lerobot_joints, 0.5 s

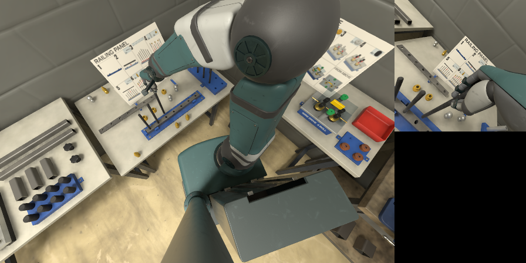R joints -29 5 131 8 0, 449 233 272, 0 0 -100, 87 49 0, 3, tips 15 38 124, 24 54 125, 6 56 125. Torso joints 648. Base. Camera -6 158 814, 35 -10 -93, -28 -96 0
{"j1.pos": -29.0, "j2.pos": 4.7, "j3.pos": 130.8, "j4.pos": 7.7, "j5.pos": -0.2, "grip.pos": 3, "thumb_x.pos": 14.9, "thumb_y.pos": 37.5, "thumb_z.pos": 124.2, "index_x.pos": 23.9, "index_y.pos": 54.3, "index_z.pos": 125.4, "middle_x.pos": 6.2, "middle_y.pos": 56.0, "middle_z.pos": 125.3, "t1.pos": 648.1, "forward.pos": 0.0, "left.pos": 0.0, "turn_left.pos": 0.0}

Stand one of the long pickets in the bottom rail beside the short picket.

{"j1.pos": -29.5, "j2.pos": 4.6, "j3.pos": 131.0, "j4.pos": 7.5, "j5.pos": 0.3, "grip.pos": 0, "thumb_x.pos": 15.4, "thumb_y.pos": 48.3, "thumb_z.pos": 120.4, "index_x.pos": 22.4, "index_y.pos": 49.1, "index_z.pos": 123.4, "middle_x.pos": 6.0, "middle_y.pos": 50.1, "middle_z.pos": 122.4, "t1.pos": 648.2, "forward.pos": -0.1, "left.pos": 0.0, "turn_left.pos": 0.0}
